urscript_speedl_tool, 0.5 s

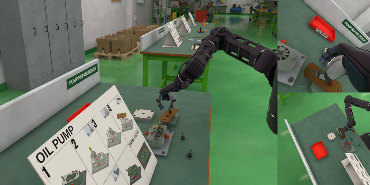R 116 426 984, -4 100 -3, -90 -2 43, 22, tips 12 22 105, 20 57 105, 5 57 105, -8 34 55, -18 33 50. Base. Camera 1375, 0 34 94, 100 -1 0

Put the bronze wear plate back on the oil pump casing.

speedl(in_tool([-0.088, 0.009, 0.002, 0.02, 0.04, 0.16]), a=5)
rq_move(185)
set_thumb([0.000, 0.000, 0.000])
set_index([0.000, 0.000, 0.000])
set_middle([0.000, 0.000, 0.000])
set_ring([0.000, 0.000, 0.000])
set_little([0.000, 0.000, 0.000])
set_base([0.000, 0.000, 0.000])
